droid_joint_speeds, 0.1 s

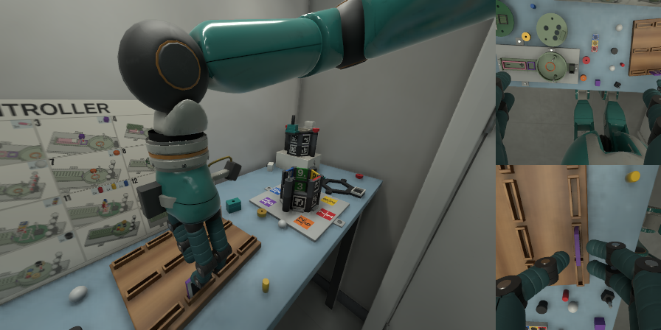R joints 85 55 -85 123 80 -76 -100, 351 -122 79, -1 0 -100, -99 -12 1, 16, tips 0 -18 146, 12 16 147, -12 16 146. L joints 121 64 -89 107 -64 86 -24, 415 143 322, 0 0 -100, 0 -100 0, 126, tips 0 75 145, 12 -74 147, -12 -74 147. Torso joints 476. Base. Head -42 21. Camera 177 -62 289, 69 -63 -36, -67 -74 0

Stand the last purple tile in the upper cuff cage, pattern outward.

[-0.04, -0.03, -0.03, -0.03, -0.06, 0.02, -0.04, 0.87, 0.000, 0.000, 0.000, 0.000, 0.000, 0.000, 0.000, 0.000, 0.000, 0.00, 0.00, 0.00, 0.00, 0.00, 0.00, 0.00, 0.00, 0.000, 0.000, 0.000, 0.000, 0.000, 0.000, 0.000, 0.000, 0.000, 0.000, 0.000, 0.000, 0.00, 0.00, 0.00]
